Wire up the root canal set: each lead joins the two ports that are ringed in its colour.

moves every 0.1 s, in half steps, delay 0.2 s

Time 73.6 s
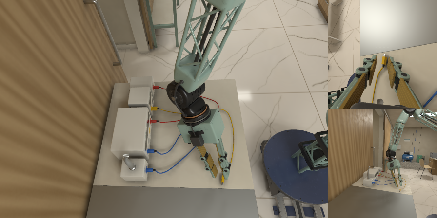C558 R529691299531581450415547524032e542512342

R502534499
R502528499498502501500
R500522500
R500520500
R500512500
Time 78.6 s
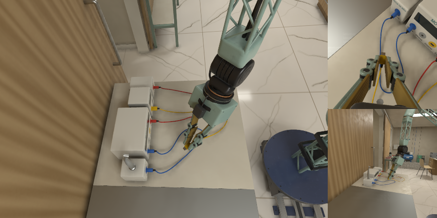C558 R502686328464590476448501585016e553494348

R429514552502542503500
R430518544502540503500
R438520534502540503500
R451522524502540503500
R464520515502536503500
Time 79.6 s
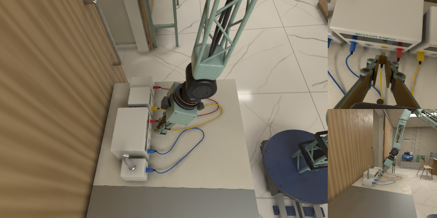C558 R476694344456590502504500600016e546505344

hold
R493498500500500503500
R486498500501500504500
R481500501501500504500
R483500500
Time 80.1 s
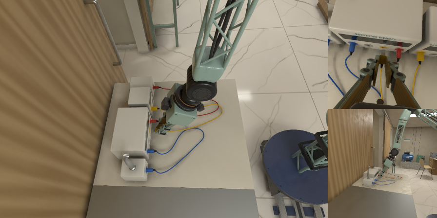C558 R475694345454589502505500600016e546505343

R483500500
R481500501
R478500500
R476500500
R474500501
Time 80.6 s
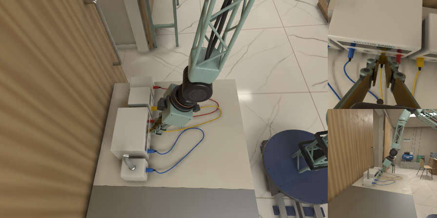C558 R471694345454589502505500600016e545506343

R473500499
R471500501500500507500
R474500501
R483500500
R492500499
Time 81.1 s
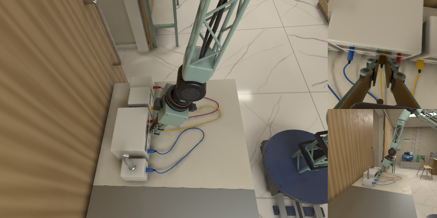C558 R470694345455589502505500600017e545507344

R499500498
R504500499
hold
R504498499
hold
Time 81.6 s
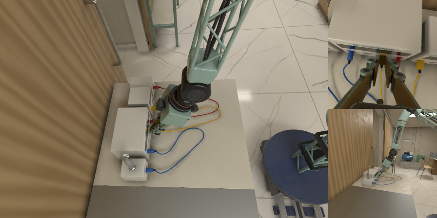C558 R470694345452588502505500600016e545507343

hold
R500500500
hold
hold
hold
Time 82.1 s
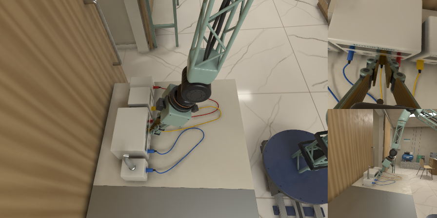C558 R470694345452588502505500600016e545507343

R500500500500500500529
hold
hold
hold
hold
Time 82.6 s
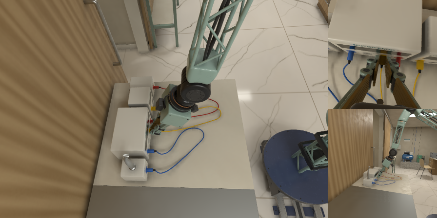C558 R470694345452588502505500600022e545507343

hold
R503494500
R506478498
R512458499
R518442497
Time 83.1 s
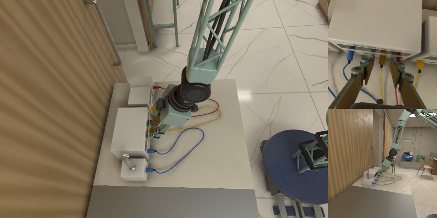C558 R470693345452588502505500600046e546505343

R526432499
R538422498
R548418498
R555420498
R555426498
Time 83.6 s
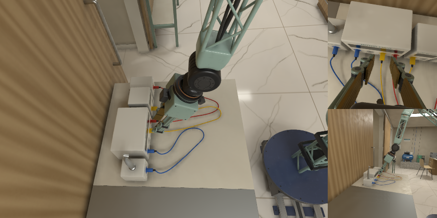C558 R477676344452588502505500600046e558488343

R552436498
R545448498
R536462499
R526474499
hold
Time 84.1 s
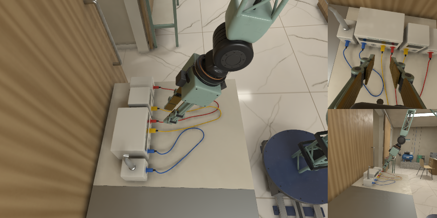C558 R490659344452587502505500600046e573473343

R503498500
R498502501
hold
hold
hold
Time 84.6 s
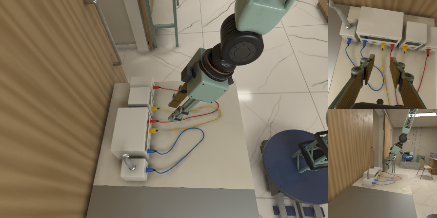C558 R493656344452588502505500600046e574471343

hold
hold
hold
hold
hold
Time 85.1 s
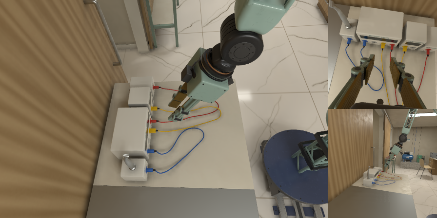C558 R493656344452588502505500600046e574471343

hold
hold
hold
hold
hold
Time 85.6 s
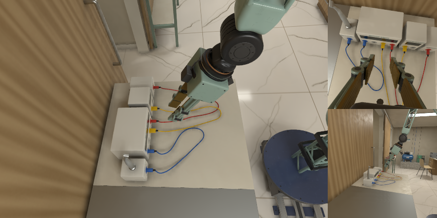C558 R493656344452588502505500600046e574471343

done
